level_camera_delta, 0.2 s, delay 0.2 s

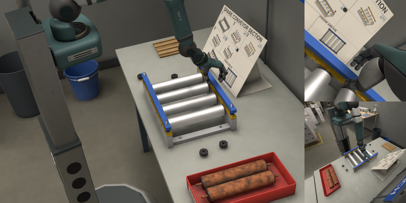R 149 1091 1549, 3 100 -1, 96 -2 27, 35, tips 15 22 124, 24 72 125, 6 72 125. Base. Camera 1220, -7 60 79, 99 12 0

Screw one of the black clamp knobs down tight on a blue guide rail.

R498469439500513501514t501492500i500507500m500508500 B500500500
